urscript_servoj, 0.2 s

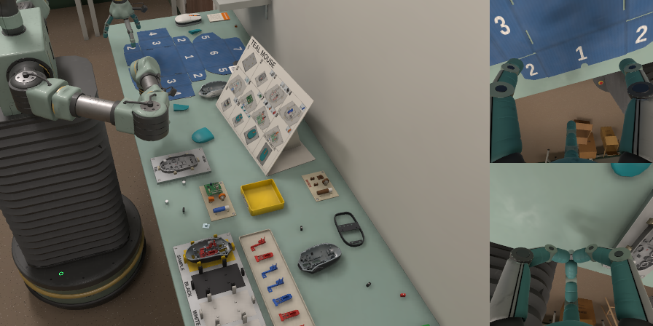R joints 89 40 -96 129 -128 102 -22, 377 -152 61, 1 1 -100, -18 -98 -1, 5, tips 0 -11 132, 10 5 132, -8 5 133. L joints 112 74 -109 123 -118 108 -65, 375 377 133, 0 0 -100, 21 -98 0, 142, tips 0 82 147, 71 -41 147, -71 -41 147. Torso joints 310. Base. Camera 235 -1484 1175, 24 67 -70, 95 -32 1
servoj([1.5483, 0.7040, -1.6763, 2.2558, -2.2265, 1.7862, -0.3900]) # right
rq_move(245) # right
set_thumb([0.000, -0.011, 0.132]) # right
set_index([0.010, 0.005, 0.132]) # right
set_middle([-0.008, 0.005, 0.133]) # right
servoj([1.9542, 1.2968, -1.8957, 2.1395, -2.0666, 1.8864, -1.1404]) # left
rq_move(0) # left
set_thumb([0.000, 0.082, 0.147]) # left
set_index([0.071, -0.041, 0.147]) # left
set_middle([-0.071, -0.041, 0.147]) # left
set_torso([0.310])
set_base([0.000, 0.000, 0.0000])

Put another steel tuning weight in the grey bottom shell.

servoj([1.5567, 0.9467, -1.6876, 2.2617, -2.2205, 1.7821, -0.4069]) # right
rq_move(255) # right
set_thumb([0.000, -0.009, 0.131]) # right
set_index([0.007, 0.004, 0.130]) # right
set_middle([-0.006, 0.003, 0.131]) # right
servoj([1.9540, 1.2971, -1.8963, 2.1385, -2.0671, 1.8865, -1.1414]) # left
